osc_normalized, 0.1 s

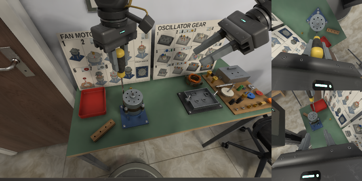R 425 -196 316, 0 71 -71, 100 -1 0, 46. L 425 50 284, 0 0 -100, -74 67 0, 29. Base. Head 0 50. Camera 127 0 509, 64 0 -77, 0 -100 0

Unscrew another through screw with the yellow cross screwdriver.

[0.000, 0.000, 0.000, 0.000, 0.000, 0.000, 0.17, -0.001, 0.001, -0.022, 0.000, -0.001, -0.332, 0.99, 0.000, 0.000, 0.000, 0.000, 0.000]
